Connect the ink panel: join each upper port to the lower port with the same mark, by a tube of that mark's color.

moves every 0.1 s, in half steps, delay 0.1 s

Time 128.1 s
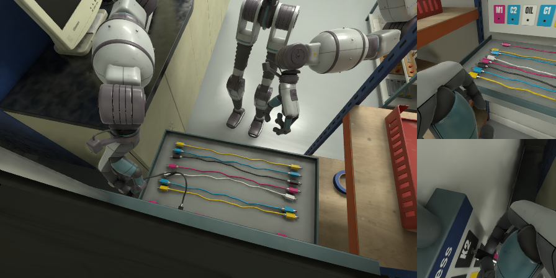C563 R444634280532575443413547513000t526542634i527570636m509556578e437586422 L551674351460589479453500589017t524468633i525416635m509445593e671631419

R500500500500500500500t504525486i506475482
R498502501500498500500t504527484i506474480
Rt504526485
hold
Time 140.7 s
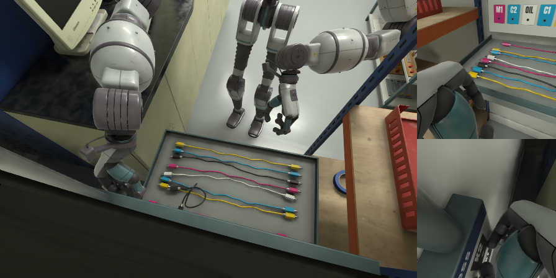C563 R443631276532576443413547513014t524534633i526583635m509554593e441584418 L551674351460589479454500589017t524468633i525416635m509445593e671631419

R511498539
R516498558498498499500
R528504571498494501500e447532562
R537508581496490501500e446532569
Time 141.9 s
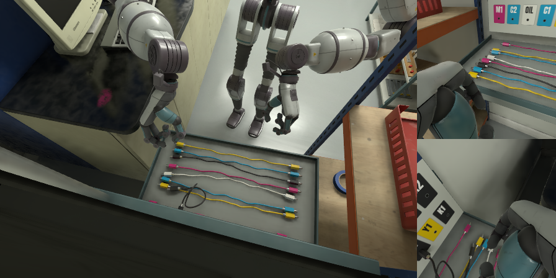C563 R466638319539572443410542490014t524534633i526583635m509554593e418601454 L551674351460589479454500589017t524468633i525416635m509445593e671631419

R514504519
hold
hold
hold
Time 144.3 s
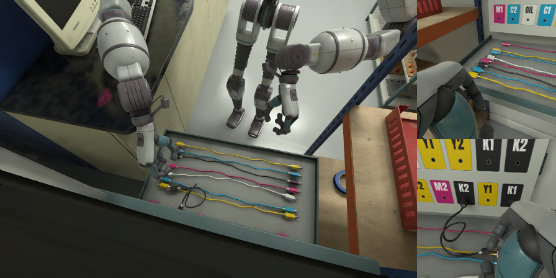C563 R462658307548587489464508407010t524537633i526580635m508554593e415589447 L551674351460589478453501589017t524468633i525416635m509445593e670631419

R500538461495462514500
R501538460495462514500
R502536462497464513500
R502534468497468513500
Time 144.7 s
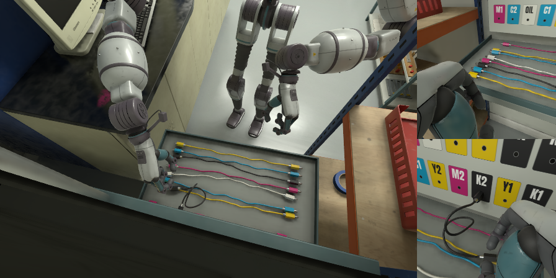C563 R461666299542591498489503401010t524537633i526580635m508554593e425591436 L551674351460589478453501589017t524468633i525416635m509445593e670631419

R501526475497476511500
R500518485498486507500
R500506494499494504500
R499502498
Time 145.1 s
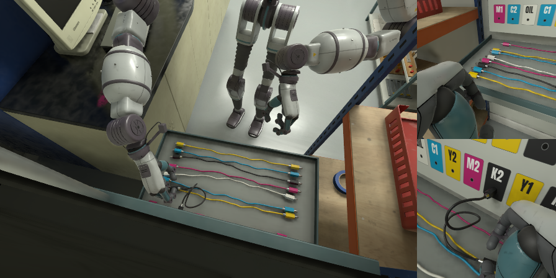C563 R462672293535594503507501400010t524537633i526580635m508554593e435594428 L551674351460589479453501589017t524468633i525416635m509445593e670631419

hold
hold
R499514496
R495528491
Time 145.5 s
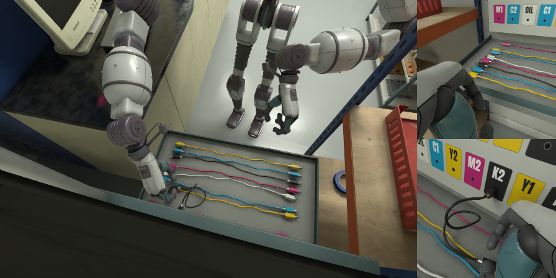C563 R461672293534594503508501400010t524537633i526580635m508554593e436594427 L551674351460589479454501589017t524468633i525416635m509445593e670631419

R497542488
R497542488
R498536494
R499524498
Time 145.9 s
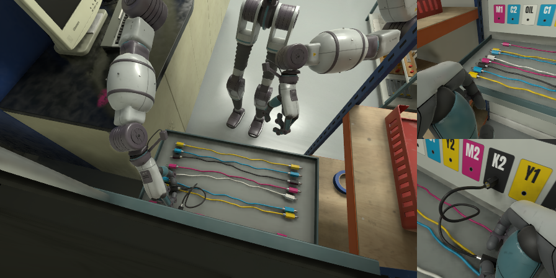C563 R461679291534594503508501400010t524537633i526580635m508554593e443597424 L551674351460589479453501589017t524468633i525416635m509445593e670631419

R500510500
hold
R500502500500498500500
hold
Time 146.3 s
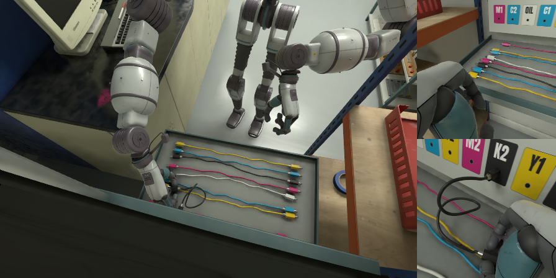C563 R461682291534594503508501400010t524537633i526580635m508554593e446598423 L551674351460589478454501589017t524468633i525416635m509445593e670631419

R500502500500500500500
hold
hold
Rt500501501i500499500
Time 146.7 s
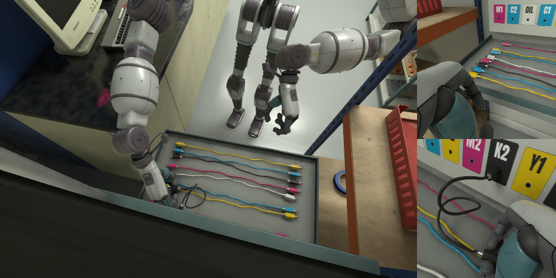C563 R461682291534594504508501400010t524537633i526580635m508554593e446598422 L551674351460589479454500589017t524468633i525416635m509445593e671631419

Rt500505500i501495500
hold
Ri501495500
Ri500495500
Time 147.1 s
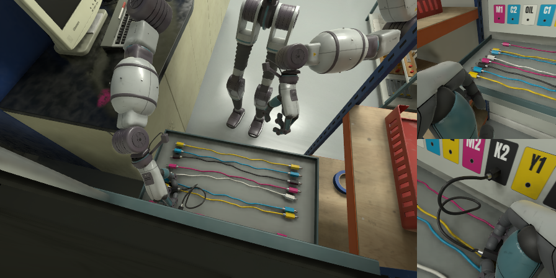C563 R461682291534594504508501400005t525540633i527576635m508554593e446598422 L551674351460589479454501589017t524468633i525416635m509445593e671631419

Rt499497500i500495500
Rt500500499i500498499
Rt500506498i501495497m500500497
Rt501510497i502492496m500499496
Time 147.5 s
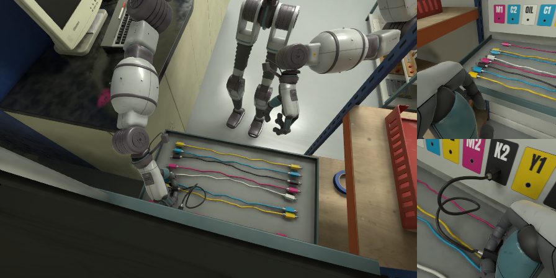C563 R461682291534594504508501400004t524539633i527572636m508554593e446598422 L551674351460589479453500589017t524468633i525416635m509445593e671631419

Rt501510497i502491496m500500496
Rt501509497m500500496
Rt501509497m500500496
Ri501491496m500500496
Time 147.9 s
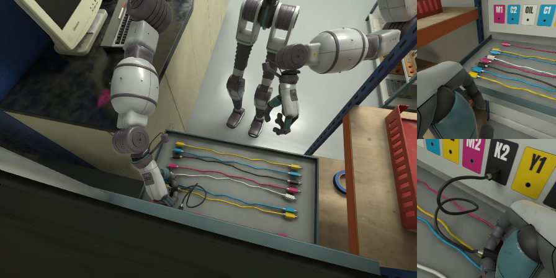C563 R461682291534594504508501400001t524542632i528571635m508554588e446598422 L551674351460589478454501589017t524468633i525416635m509445593e671631419

Rt501510496m500500496
hold
R500500500m500500496
R502490499
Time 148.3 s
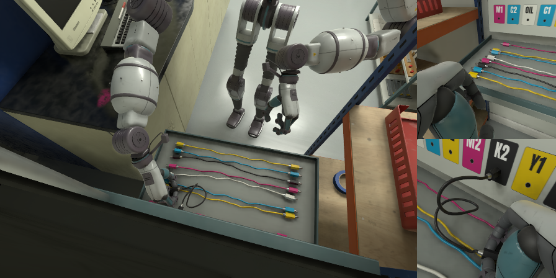C563 R461682291534594504508501400001t524542632i527571635m508554583e446598422 L551674351460589478454501589017t524468633i525416635m509445593e671631419

R502480501e477488508
R508472508m500501498e465484516
R513472515
R510480514
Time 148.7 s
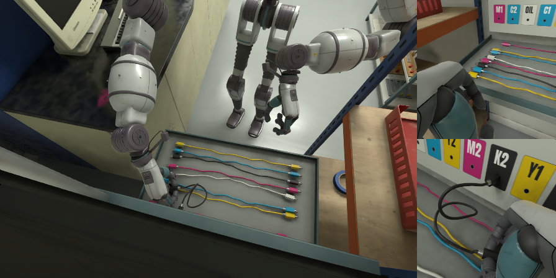C563 R461679292534594503508501400001t524542632i527571636m508555580e441596424 L551674351460589479454500589017t524468633i525416635m509445593e671631419

hold
hold
hold
R510500508499502498500
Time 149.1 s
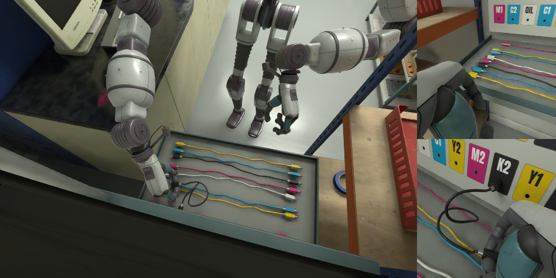C563 R463676293534594503508501400001t524542632i527571636m508555579e438596427 L551674351460589479454501589017t524468633i525416635m509445593e671631419

R523500516499506498500
R539502527499512496500
R554500531498516494500
R564504522500516494500
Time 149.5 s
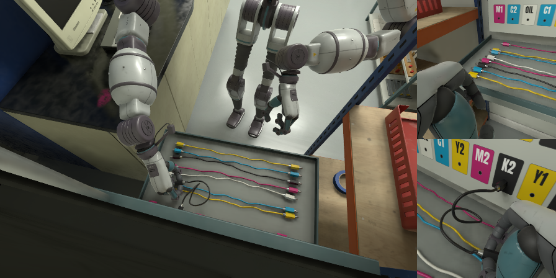C563 R467676296535594502504500400001t524542632i527571636m508555579e434596430 L551674351460589479454500589017t524468633i525416635m509445593e671631419

R568504506500516494500e495496504
R563510495500516494500e507498494
R552514494500514494500e512506492
R531518498499510496500e513510496
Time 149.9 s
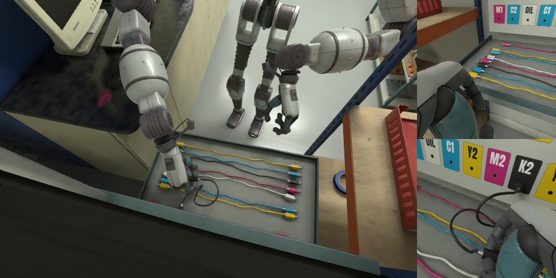C563 R481677299539592497492500400001t524542632i527571636m508555579e432596432 L551674351460589478453501589017t524468633i525416635m509445593e671631419

R513516501e508508500
Re506506498
hold
R499500498
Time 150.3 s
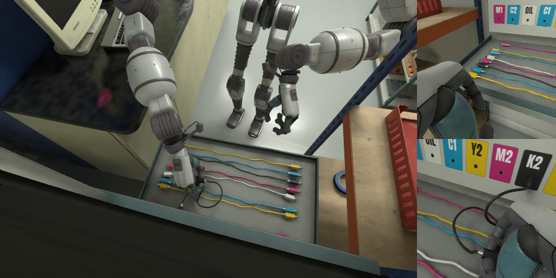C563 R485680298541591495487500401001t524542632i527571636m508555579e434598432 L551674351460589479454501589017t524468633i525416635m509445593e670631419

R499500498
hold
hold
hold
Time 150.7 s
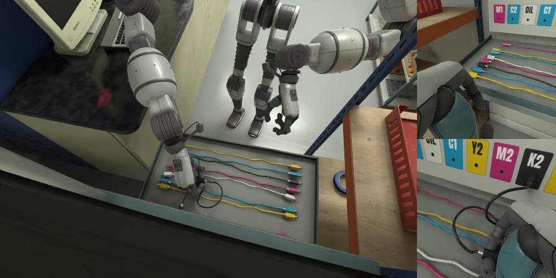C563 R485681298541591495487500401001t524542632i527571636m508555579e434598432 L551674351460589479454500589017t524468633i525416635m509445593e671631419

R500504500
R500510500
R500512500
R500506500
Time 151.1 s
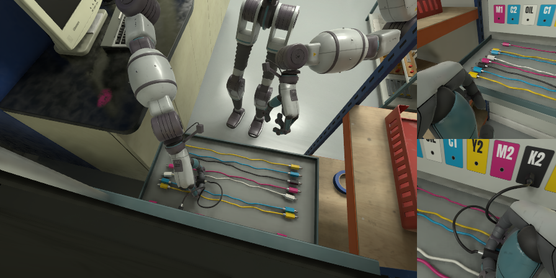C563 R485682298541591495487500401001t524542632i527571636m508555579e434598432 L551674351460589479454500589017t524468633i525416635m509445593e671631419

hold
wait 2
Rt501508497i501492496m500500501
Rt501503499i500498498m500499506
Rt500497500i499505499m500500507
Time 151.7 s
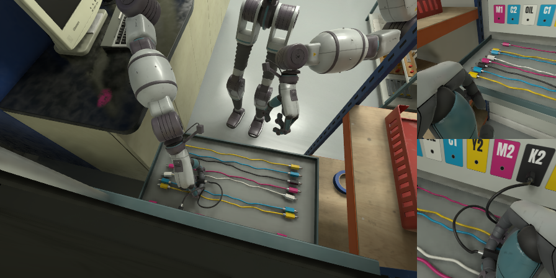C563 R485682298541591495487500401001t524542632i527571636m508555579e435599432 L551674351460589479454501589017t524468633i525416635m509445593e671631419

Rt500495501i499507500m500498510
Ri499507500m500500509
Rt500497500i499505500
Ri500502500
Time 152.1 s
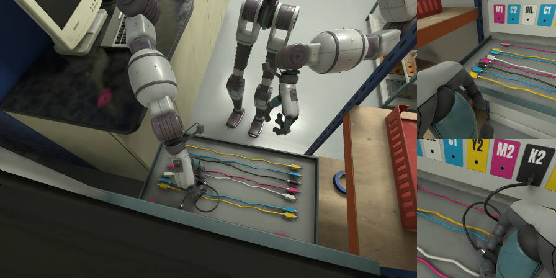C563 R485682298541591495487500401008t524538633i526578635m508553590e435599432 L551674351460589479454500589017t524468633i525416635m509445593e671631419

Ri500499500
Rt500500501
hold
Rt500501500
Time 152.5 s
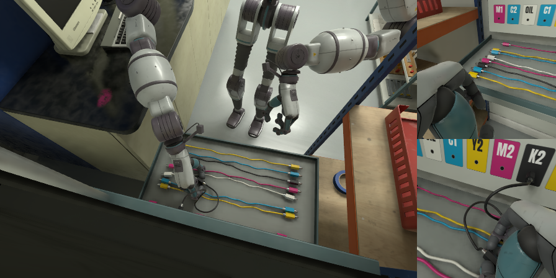C563 R485682298541591495487500401010t524536633i526580635m508554593e435599432 L551674351460589479454500589017t524468633i525416635m509445593e671631419

hold
R500502500
hold
hold
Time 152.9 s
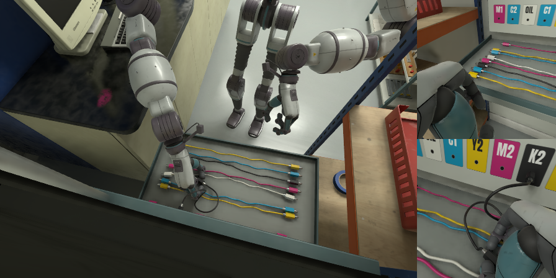C563 R485682298541591495487500401009t524537633i526579635m508554593e435599432 L551674351460589479454501589017t524468633i525416635m509445593e671631419

hold
hold
R499494502
R497486503
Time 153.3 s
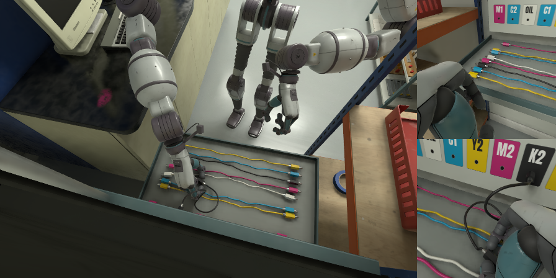C563 R485682298541591495487500401009t524537633i526579635m508554593e435599432 L551674351460589479454500589017t524468633i525416635m509445593e671631419

R494474508
R492466515
R488462532
R482462547502502499500
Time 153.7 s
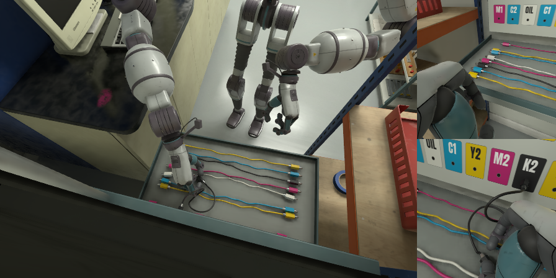C563 R483677301540591495487500401009t524537633i526579635m508554593e431597434 L551674351460589479454500589017t524468633i525416635m509445593e671631419

R472462557501510498500e440482554
R465458560499518496500
R459458561499526496500
R458458557499530496500
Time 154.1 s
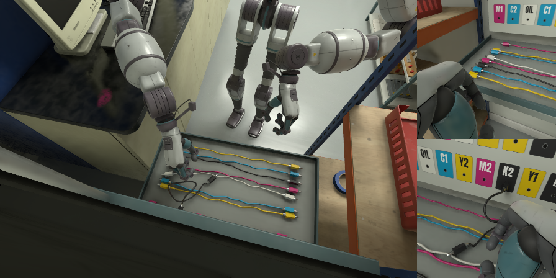C563 R477668312541591491478500402009t524537633i526579635m508554593e419594445 L551674351460589479454500589017t524468633i525416635m509445593e671631419

R465466545501528496500
R476476532501520498500
R488488516499510498500
R495498505500504500500
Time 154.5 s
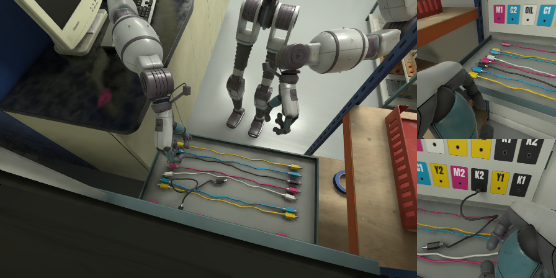C563 R470662321540590483461500408009t524537633i526579635m508554593e412596458 L551674351460589479454500589017t524468633i525416635m509445593e671631419

R502502499
Re498492494
hold
hold
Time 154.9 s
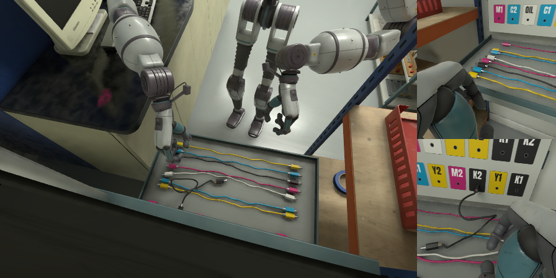C563 R470662321540590483460500408009t524537633i526579635m508554593e411596459 L551674351460589479454500589017t524468633i525416635m509445593e671631419

R508504498499496498500t500501500i500498500
R519510495499490496500i500499500
R537518490500482494500t501504499i501496499m500500498
R552524486500474494500t500501500i500499500m500500501
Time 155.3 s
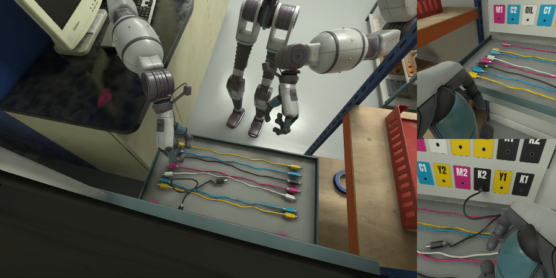C563 R473663320543589485465501406008t524538633i526578635m508554593e412595458 L551674351460589478454501589017t524468633i525416635m509445593e671631419

R564528482500470492500t500502499i500497499m500500499
R568532483499466490500t500499501i500501501m500500501
R570534483497466490500
R567530479497468490500
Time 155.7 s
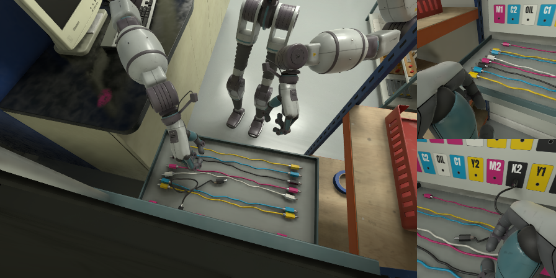C563 R487669317550586495487502401005t524540633i527577635m508554592e417595450 L551674351460589479453501589017t524468633i525416635m509445593e670631419

R558530476499472490500
R543524467498476492500
R522520461499484496500
R504516453499492498500e549516459
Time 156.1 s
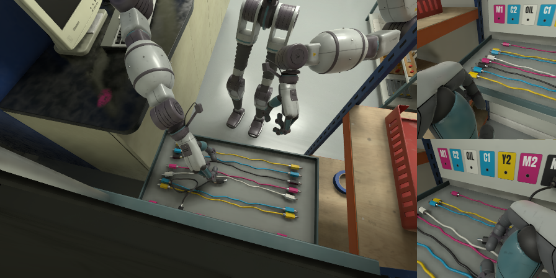C563 R498674312555583504506501400006t524539633i527577636m508554593e426599440 L551674351460589478453501589017t524468633i525416635m509445593e670631419

R491510451e545508461
R487508454e540506466
R490508465e532504474
R494506477e520502482
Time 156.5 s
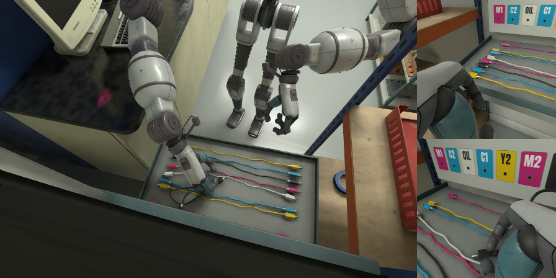C563 R496677302556583505508501400006t524539633i527577636m508554593e436602433 L551674351460589478453501589017t524468633i525416635m509445593e670631419

R497500488
hold
R498500501500500500500
hold
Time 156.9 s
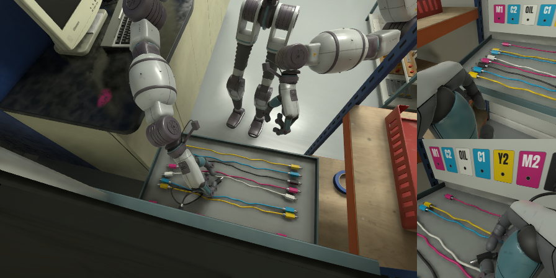C563 R496677300556583505508501400006t524539633i527577636m508554593e439602430 L551674351460589479454501589017t524468633i525416635m509445593e671631419

R500500500m500500501
hold
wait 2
R498498499
hold
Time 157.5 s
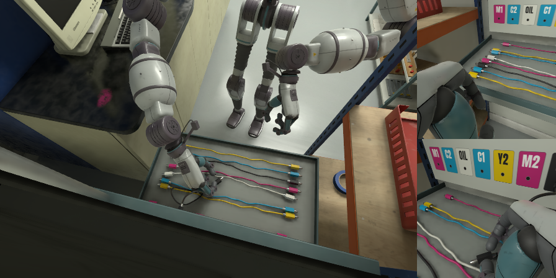C563 R496677300556583505508501400007t524539634i527577636m508554593e439602430 L551674351460589479454500589017t524468633i525416635m509445593e671631419

R500498500
hold
Rm500501499
hold
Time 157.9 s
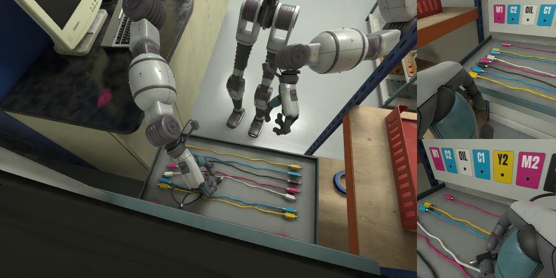C563 R496677300556583505508501400007t524539634i527577636m508554593e439602430 L551674351460589479454500589017t524468633i525416635m509445593e671631419

R503502495499496502500t500497500i499503500
R511506489500488506500
R519512485500482508500
R520518482498480509500m500499501
R513524488498484509500
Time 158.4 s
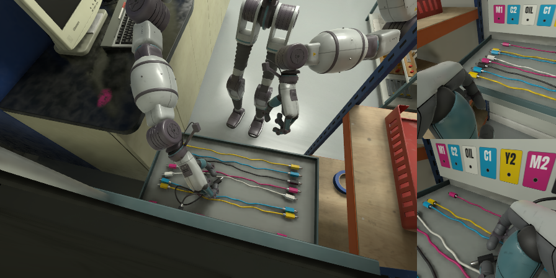C563 R497678298553585509516501401011t524536634i526580636m508555592e444602426 L551674351460589478453501589017t524468633i525416635m509445593e670631419

R507524494
R499516498
hold
Rt500501500m500500499
